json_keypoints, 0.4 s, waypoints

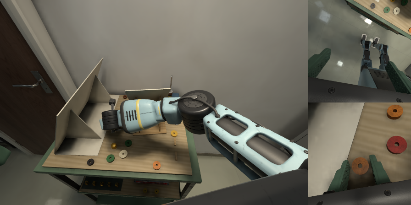R 599 102 28, 62 13 -77, 20 -98 0, 40. L 260 240 388, 0 0 -100, 0 -100 0, 110. Base. Head -12 43. Camera 139 -17 561, 72 -15 -68, -21 -98 0
{"right": {"points": [524.4, 87.0, 120.6, 593.2, 131.5, 27.9, 605.3, 73.1, 28.1]}, "left": {"points": [260.1, 239.5, 508.4, 260.1, 174.6, 388.4, 260.1, 304.6, 388.4]}, "base": [0.0, 0.0, 0.000], "head": [-0.207, 0.747]}

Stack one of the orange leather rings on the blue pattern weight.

{"right": {"points": [524.4, 86.9, 120.7, 594.4, 125.6, 28.1, 604.1, 79.0, 28.2]}, "left": {"points": [260.0, 239.8, 508.4, 260.0, 174.8, 388.4, 260.0, 304.8, 388.4]}}
